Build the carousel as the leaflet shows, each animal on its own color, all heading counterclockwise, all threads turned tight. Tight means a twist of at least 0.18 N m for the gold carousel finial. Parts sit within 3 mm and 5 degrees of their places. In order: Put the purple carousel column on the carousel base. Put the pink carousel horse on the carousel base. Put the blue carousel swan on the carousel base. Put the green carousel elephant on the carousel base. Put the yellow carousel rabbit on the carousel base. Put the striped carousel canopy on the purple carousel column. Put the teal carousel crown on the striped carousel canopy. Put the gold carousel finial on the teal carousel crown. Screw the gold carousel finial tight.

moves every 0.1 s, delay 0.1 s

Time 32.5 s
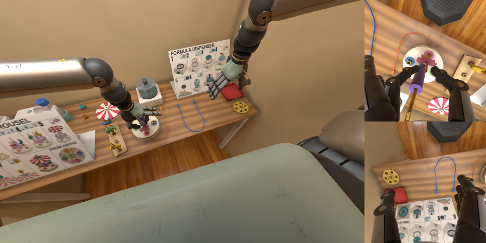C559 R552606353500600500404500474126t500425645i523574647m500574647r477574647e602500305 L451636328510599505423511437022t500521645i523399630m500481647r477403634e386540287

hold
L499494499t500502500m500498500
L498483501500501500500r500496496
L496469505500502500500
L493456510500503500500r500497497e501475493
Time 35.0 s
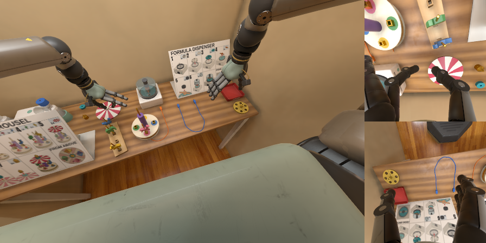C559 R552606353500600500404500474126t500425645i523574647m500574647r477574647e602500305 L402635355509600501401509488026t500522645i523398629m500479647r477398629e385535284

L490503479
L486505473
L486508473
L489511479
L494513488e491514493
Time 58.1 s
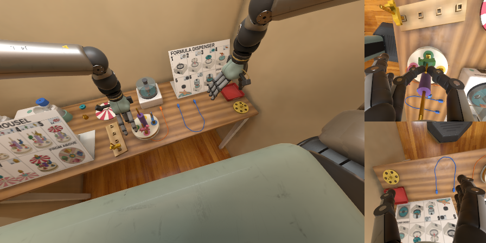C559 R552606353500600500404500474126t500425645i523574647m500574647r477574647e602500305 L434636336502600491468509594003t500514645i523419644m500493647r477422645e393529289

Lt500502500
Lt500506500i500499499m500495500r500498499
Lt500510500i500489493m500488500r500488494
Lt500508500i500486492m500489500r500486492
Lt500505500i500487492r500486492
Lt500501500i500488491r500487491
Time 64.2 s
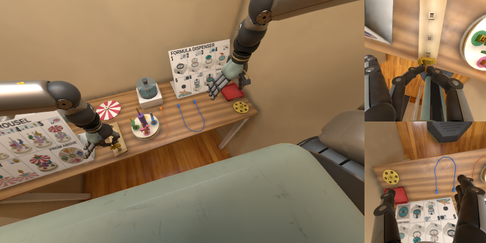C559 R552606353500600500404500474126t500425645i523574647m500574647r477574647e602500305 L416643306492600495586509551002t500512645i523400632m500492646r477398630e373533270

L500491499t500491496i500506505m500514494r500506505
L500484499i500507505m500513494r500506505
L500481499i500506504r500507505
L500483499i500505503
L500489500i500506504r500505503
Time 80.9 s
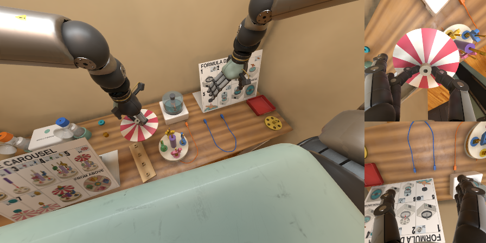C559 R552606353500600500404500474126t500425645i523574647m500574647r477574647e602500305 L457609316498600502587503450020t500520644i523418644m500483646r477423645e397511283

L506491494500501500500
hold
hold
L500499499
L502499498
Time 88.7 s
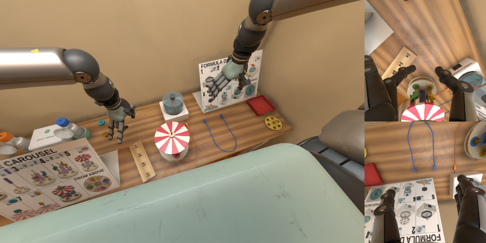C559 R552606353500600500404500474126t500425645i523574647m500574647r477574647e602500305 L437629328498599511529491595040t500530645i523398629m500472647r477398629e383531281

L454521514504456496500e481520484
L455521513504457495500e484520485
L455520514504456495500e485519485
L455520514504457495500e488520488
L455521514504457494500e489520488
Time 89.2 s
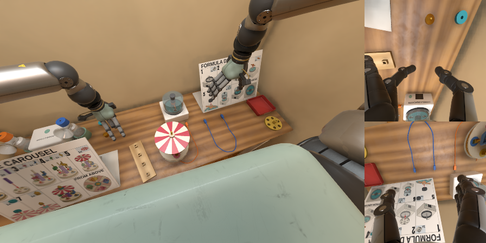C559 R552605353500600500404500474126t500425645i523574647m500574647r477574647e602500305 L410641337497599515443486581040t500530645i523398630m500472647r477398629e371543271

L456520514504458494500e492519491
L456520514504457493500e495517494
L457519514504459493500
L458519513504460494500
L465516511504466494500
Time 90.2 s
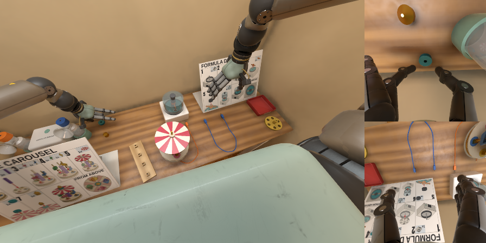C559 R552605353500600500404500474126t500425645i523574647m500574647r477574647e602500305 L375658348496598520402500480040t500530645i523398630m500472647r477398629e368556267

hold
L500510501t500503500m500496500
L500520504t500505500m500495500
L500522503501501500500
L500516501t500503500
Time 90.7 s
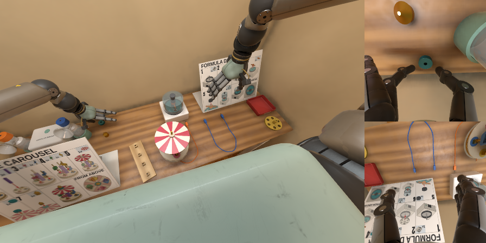C559 R552605353500600500404500474126t500425645i523574647m500574647r477574647e602500305 L375662350496598520402500480044t500532645i523398630m500470647r477398629e370559269

L500508499
hold
hold
hold
hold
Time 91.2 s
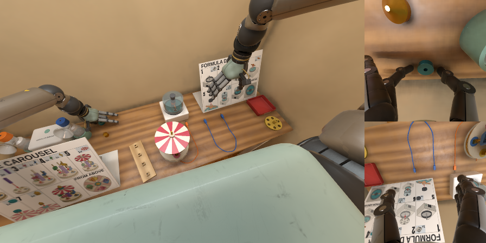C559 R552605353500600500404500474126t500425645i523574647m500574647r477574647e602500305 L375667350496598521402500481049t500534645i523398630m500468647r477398629e370562269

hold
L501499500
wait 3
Lt500497500m500504500
Lt500493500m500507500
L500499499t500490500m500510500
Lt500488500m500512500
Lt500498500m500503500
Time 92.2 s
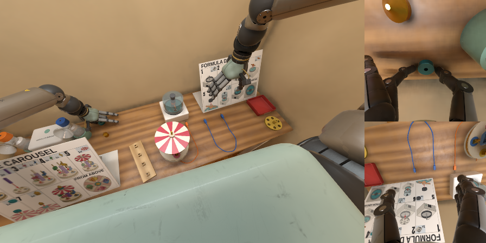C559 R552605353500600500404500474126t500425645i523574647m500574647r477574647e602500305 L375667350496598521402500481033t500527645i523398630m500476647r477398629e370562269

Lt500494499i500501501m500509498r500501501
Lt500492497i500505504m500513495r500505504
Lt500490497i500508507m500515495r500508506
Lt500489497m500514495r500507506
Li500506505r500506505
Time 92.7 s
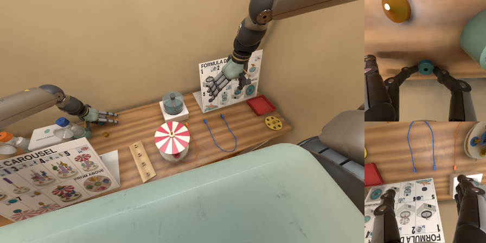C559 R552605353500600500404500474126t500425645i523574647m500574647r477574647e602500305 L375667350496598521402500481029t500525645i523404635m500479646r477404635e370562269

Li500507505r500507505
hold
hold
Li500503502r500505503
Li500503502r500505503
hold
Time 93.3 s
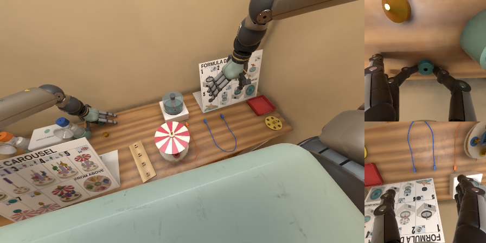C559 R552605353500600500404500474126t500425645i523574647m500574647r477574647e602500305 L375667350496598521402500481028t500525645i523412640m500479646r477414641e370562269

hold
Lr500503501
L500496499
L500490499
L501487499r500504502
L500487498
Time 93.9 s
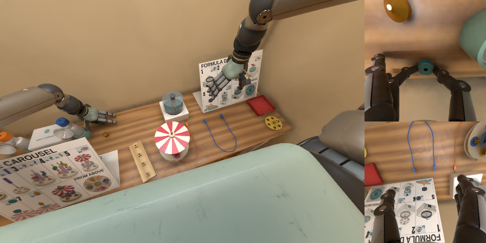C559 R552605353500600500404500474126t500425645i523574647m500574647r477574647e602500305 L375665350496598521402500481028t500525645i523413641m500479646r477418643e370561269

L500490499
hold
L501498499
hold
hold
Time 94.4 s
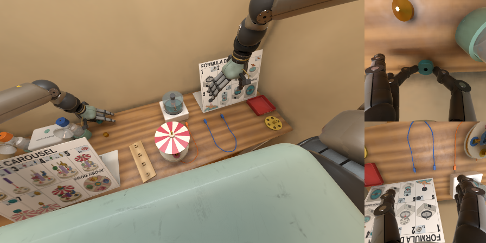C559 R552605353500600500404500474126t500425645i523574647m500574647r477574647e602500305 L375661350496598521402500481028t500525645i523413641m500479646r477422645e369559268

L510494498e502494505
L522488497e502491505
L536481497e503491506
Re498498503 L545476495e504492507
L550474494
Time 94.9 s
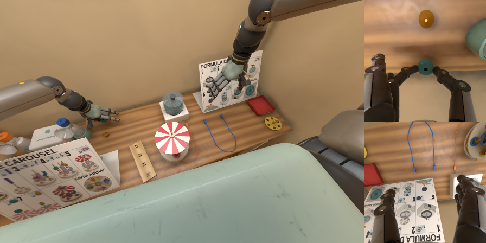C559 R552607353500600500404500474126t500425645i523574647m500574647r477574647e602500306 L389655349496598521402500481028t500525645i523413641m500479646r477422645e370556269

L551474493499500500500
L553472493
L552472492
L551472490e514487518
L551473488e518477520
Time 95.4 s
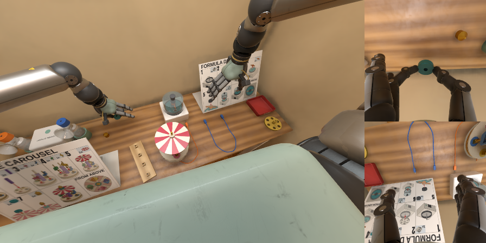C559 R552606353500600500404500474126t500425645i523574647m500574647r477574647e602500305 L417641345496598521402500481028t500525645i523413641m500479646r477422645e375550276

L551472486e522470521
L550471485e526466521
L549472483e529462519
L549473481e531462517
L549475478e534463515
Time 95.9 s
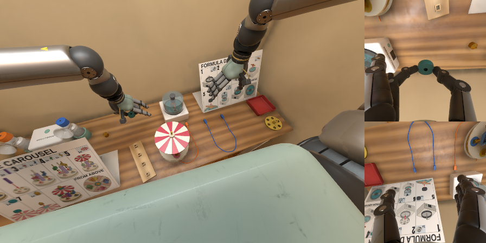C559 R552606353500600500404500474126t500425645i523574647m500574647r477574647e602500305 L444625336496598521402500481028t500525645i523413641m500479646r477422645e388530286

L548477476499499500500e535471515
L549480474e536475514
L550483472e540474512
L549484471e541475510
L548485470e539482510
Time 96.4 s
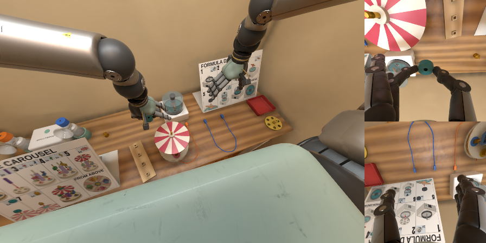C559 R552606353500600500404500474126t500425645i523574647m500574647r477574647e602500305 L470615323495598521402500480028t500525645i523413641m500479646r477422645e409514292

L544489471e537489510
L538493474e535493508
L530497479
L519500486
L509500493
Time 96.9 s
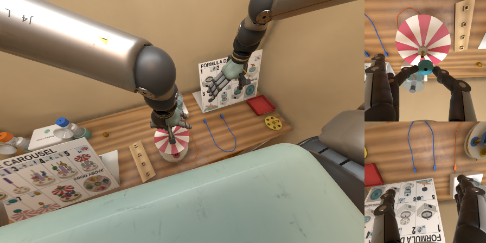C559 R551606353500600500404500474126t500425645i523574647m500574647r477574647e601500305 L488612311495598520402500480028t500525645i523413641m500479646r477422645e424510296

hold
hold
hold
hold
hold
L499500498
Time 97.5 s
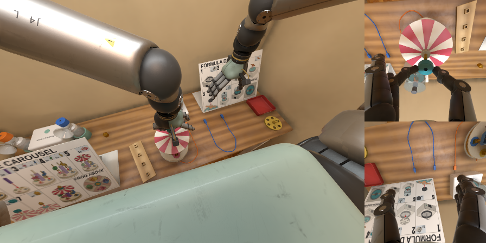C559 R551606353500600500404500474126t500425645i523574647m500574647r477574647e601500305 L490612310496598520402500480028t500525645i523413641m500479646r477422645e427510296

hold
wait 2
L499500498
L500502497
L500504496
L501504496
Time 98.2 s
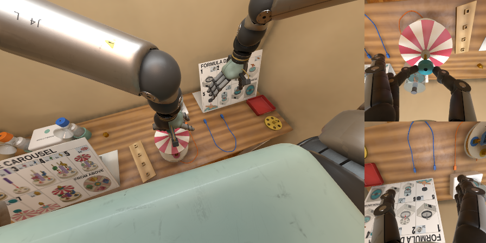C559 R552606353500600500404500474126t500425645i523574647m500574647r477574647e601500305 L490613310496598520402500480028t500525645i523413641m500479646r477422645e427511297

L500504496
L500505497
L499505498
L499505499
L499505499
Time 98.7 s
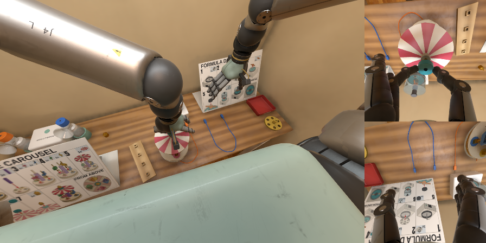C559 R551606353500600500404500474126t500425645i523574647m500574647r477574647e601500305 L490616309496598520402500480028t500525645i523413641m500479646r477422645e428512298

L500505498
L500504498
L499504499
L499505499
L499505499
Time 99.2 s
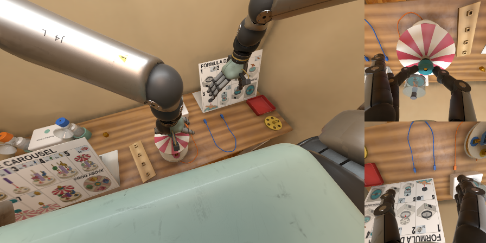C559 R551606353500600500404500474126t500425645i523574647m500574647r477574647e601500305 L490619309496598520402500480028t500524645i523413641m500479646r477422645e429515299

L499505499
L499505499
L500503498
L500501498
hold
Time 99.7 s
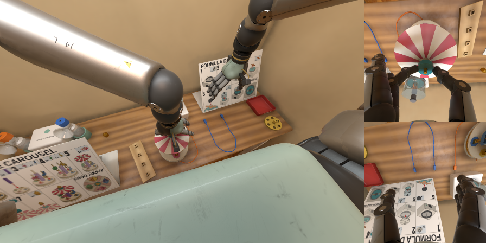C559 R551606353500600500404500474126t500425645i523574647m500574647r477574647e601500305 L490621309496598520402500480028t500524645i523413641m500479646r477422645e429516300

hold
L499499499t500495499m500507498
Lt500499500m500501500
Lt500501500m500499500
hold
Lt500501500m500500499
Lt500502500m500499500
Lt500505500i500499499m500495500r500498499
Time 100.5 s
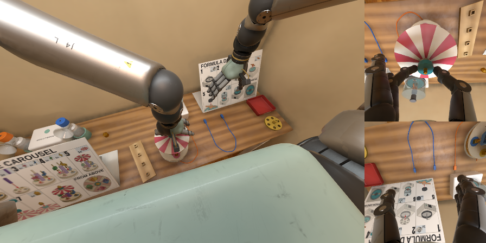C559 R551606353500600500404500474126t500425645i523574647m500574647r477574647e601500305 L490621309496598520402500480032t500526645i523413641m500476646r477422645e429516300

Lt500508500i500492494m500492500r500487493
Lt500506500i500488491m500493500r500486492
Lt500503500m500496500r500486492
Li500491493r500488492
Li500494495r500490492
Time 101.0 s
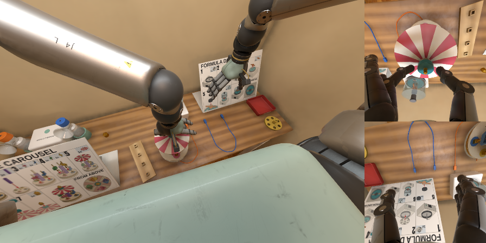C559 R551606353500600500404500474126t500425645i523574647m500574647r477574647e601500305 L490621309496598520402500480046t500532645i523402633m500469646r477405636e429516300

L498494499r500494495
L496483499
L487477501500498499500r500496496
L474478504499495498500i500499499r500496496e467489485
L460483507498492498500e455493481
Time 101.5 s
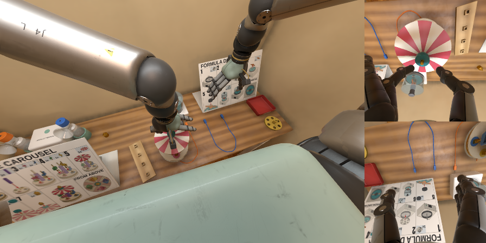C559 R551606353499600500404499474126t500425645i523574647m500574647r477574647e601500305 L486615310496598520402501478046t500532645i523398630m500469646r477401632e425513298

L449489509497490498500r500498498e447499478
L445498509497490498500e448508478
L445507510497490498500e450514478
L447517509497490498500r500495496e456520480
L448524509498490498500e461523481
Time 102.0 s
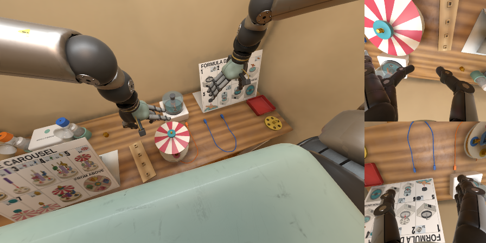C559 R552606353500600500404500474126t500425645i523574647m500574647r477574647e602500305 L459613315498599514408503461046t500532645i523397629m500469646r477403634e398514286

L450528509498490499500
L450529509498490499500
L449530509498490499500r500498498
L449529508498491499500
L450528508498491499500e481520484
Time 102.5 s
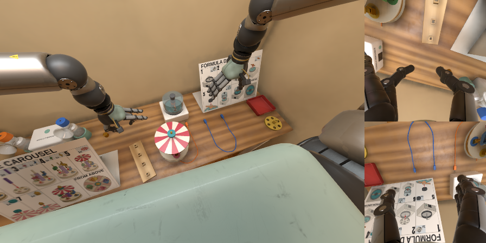C559 R552606353500600500404499474126t500425645i523574647m500574647r477574647e602500305 L431629321499600509417504444046t500532645i523397629m500469646r477399631e379528276

L451529509498491499500r500498498e486516487
L450530510498490499500r500497497
L452528509498490499500
L451528508497491500500
L454527509498492500500
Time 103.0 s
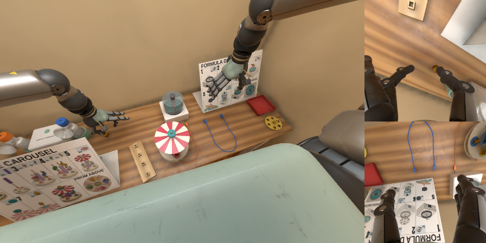C559 R552605353500600500404500474126t500425645i523574647m500574647r477574647e602500305 L404645326500600503429502430046t500532645i523397629m500469646r477399631e371538268

L460523508499492500500e496522499
L470517505499494500500
L482509502499497500500
L493503500
hold
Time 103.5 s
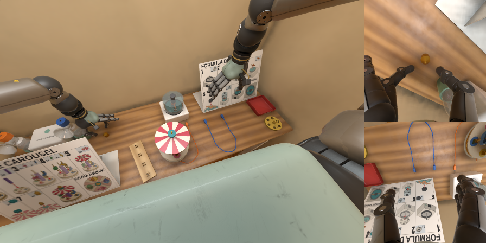C559 R552606353500600500404500474126t500425645i523574647m500574647r477574647e602500305 L388655329501600500436500423046t500532645i523397629m500469646r477399631e369547267

hold
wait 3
L501499500
hold
hold
hold
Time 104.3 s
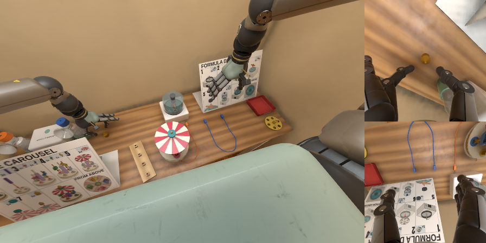C559 R552606353500600500404500474126t500425645i523574647m500574647r477574647e602500305 L388655330500600500436500423046t500532645i523397629m500469646r477399631e369547268

L502507498501499500500t500499500m500501500r500498498
L503514497t500495499i500502502m500506499r500499499
L503519497t500499500i500500501m500501500r500498498
L502520498t500497500m500503500
L501517498t500500501m500499501r500496496
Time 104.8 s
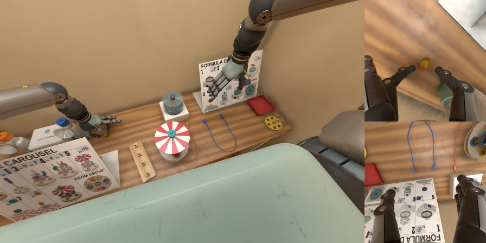C559 R552606353500600500404500474126t500425645i523574647m500574647r477574647e602500305 L389662329500600501437501423041t500530645i523398629m500472646r477400632e369550268

L501512498500500500500
Lt500501500i500499499
hold
L500499500
Li500498498
Lt500498500m500502500r500497497
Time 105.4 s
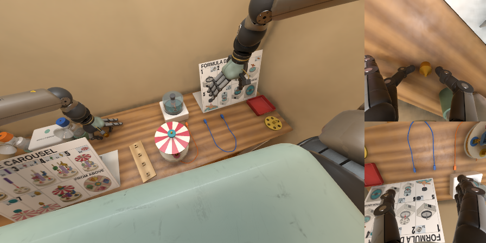C559 R552606353500600500404500474126t500425645i523574647m500574647r477574647e602500305 L389666329500600501437501423042t500531645i523399631m500471647r477400632e370553269

Lt500494500m500506500
Lt500491500m500509500
Lt500489500i500498498m500511500r500497497
Lt500488500m500511500
Lt500496499i500499499m500506498r500497498
Lt500494498i500501501m500510496r500499499
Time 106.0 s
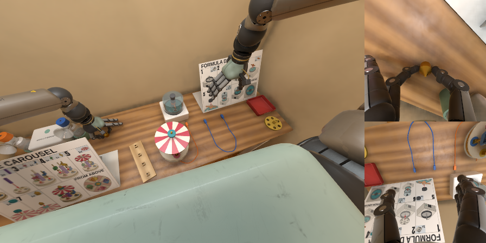C559 R552606353500600500404500474126t500425645i523574647m500574647r477574647e602500305 L389666329500600501437501423022t500521646i523400631m500481648r477401632e370553269

Lt500492496i500504504m500516493r500503503
Li500507505m500515494r500506505
Lt500490497i500508506m500515495r500506505
Lt500490497i500507505r500506505
Li500507504r500506504
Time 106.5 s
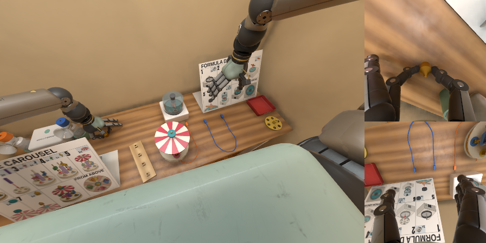C559 R552606353500600500404500474126t500425645i523574647m500574647r477574647e602500305 L389666329500600501437501423021t500521645i523407637m500482646r477405636e370553269

Li500507504r500505504
Li500506504
Li500507504r500504503
hold
Li500502501r500501501
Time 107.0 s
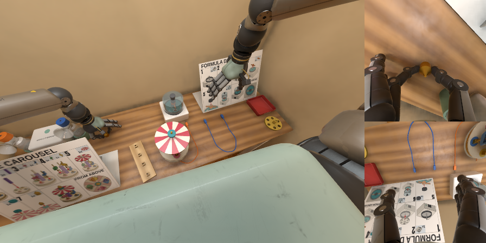C559 R552606353500600500404500474126t500425645i523574647m500574647r477574647e602500305 L389666329500600501437501423021t500520645i523417643m500482646r477411640e370553269

Li500502501
hold
L500494499
L500488499
L500486500
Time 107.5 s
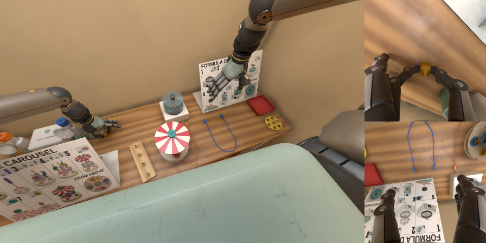C559 R552606353500600500404500474126t500425645i523574647m500574647r477574647e602500305 L389664329500600501437501423021t500520645i523419644m500482646r477413641e370552269

L501488499
L501492499
hold
hold
hold
L511493497500499500500
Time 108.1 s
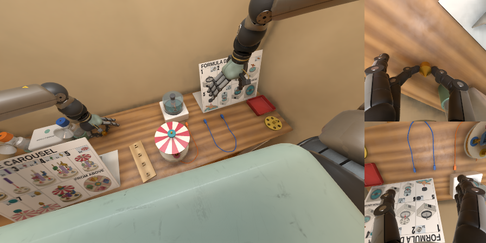C559 R552606353500600500404500474126t500425645i523574647m500574647r477574647e602500305 L389661329500600501437501423021t500520645i523420644m500482647r477413641e369550268

L523486495500498500500e503492504
L536479493500497500500e504488505
L545474491500497500500e507488509
L550471490499497501500
L552470490499496500500
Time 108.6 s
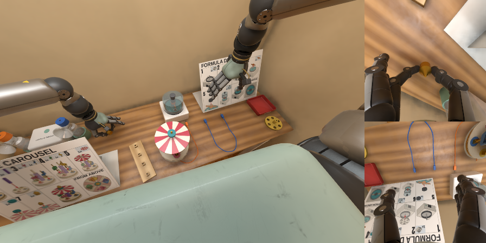C559 R552605353500600500404500474126t500425645i523574647m500574647r477574647e602500305 L403653326500600501440501420021t500520645i523420644m500482647r477413641e370546269

L553471489499496500500
L552470489500496500500e517485519
L553470489500496500500e521479521
L553470489500496500500e528471523
L552470490499496500500e530473523
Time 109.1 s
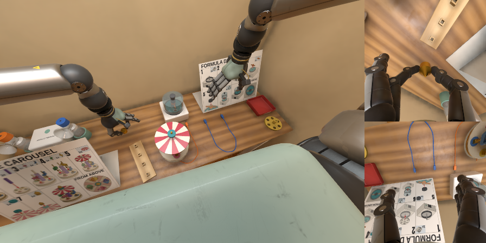C559 R552606353500600500404500474126t500425645i523574647m500574647r477574647e602500305 L432637321499600501446500416021t500520645i523420644m500482647r477413641e379538279

L553470490499496499500e534471521
L552471489499496499500e538471519
L552471489500496500500e538475518
L554472489500496500500e539481518
L552475489500496499500e539484515
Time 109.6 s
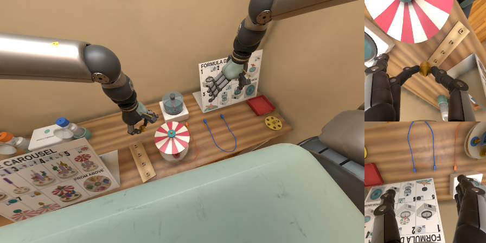C559 R552606353500600500404500474126t500425645i523574647m500574647r477574647e602500305 L461621315499600500452500412021t500520645i523420644m500482647r477413641e398522290

L550479490500496499500
L547484490500497500500
L535493492499498500500
L523499495499498499500
L512500496500499499500
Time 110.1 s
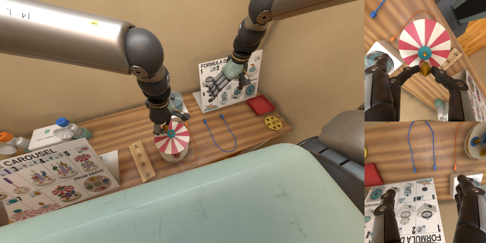C559 R552606353500600500404500474126t500425645i523574647m500574647r477574647e601500305 L486612311499600500458500409021t500520645i523420644m500482647r477413641e418516297

hold
hold
hold
hold
hold
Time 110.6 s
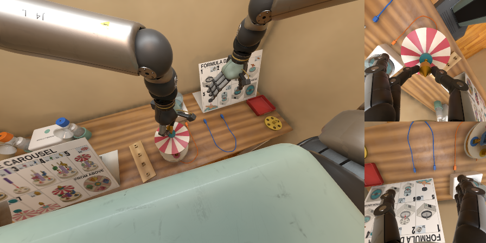C559 R552606353500600500404500474126t500425645i523574647m500574647r477574647e602500305 L489612310500600500459500409021t500520645i523420644m500482647r477413641e421516298

L498500499
hold
hold
hold
hold
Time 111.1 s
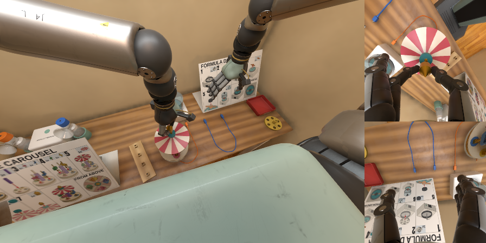C559 R552606353500600500404500474126t500425645i523574647m500574647r477574647e602500305 L489612310500600500459500409021t500520645i523420644m500482647r477413641e420517298

L500500498
L501502498
L501503497
L501503497
L501504497
L501504498
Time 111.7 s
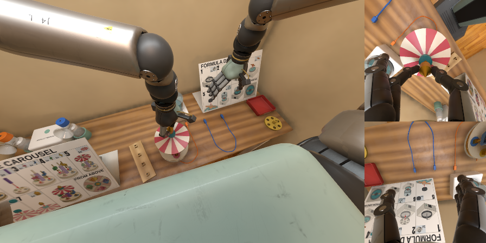C559 R552606353500600500404500474126t500425645i523574647m500574647r477574647e602500305 L490614309500600500459500409021t500520645i523420644m500482647r477413641e421517299

L500504498
L499505498
L499505498
L499505499
L499503499
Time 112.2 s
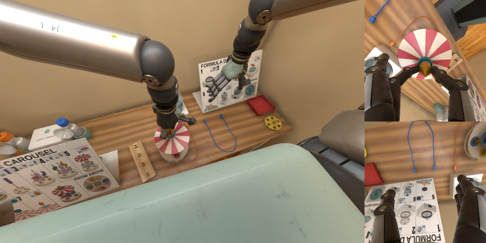C559 R552606353500600500404500474126t500425645i523574647m500574647r477574647e601500305 L490617309500600500459500409021t500520645i523420644m500482647r477413641e421519300

hold
hold
L499501499500510500500t500483493i500499499m500525489r500497498
L499501499500527500500t500474487m500538478
L499500499500540499500t500471485i500500499m500541474
L499500499500545499500i500502500r500499499
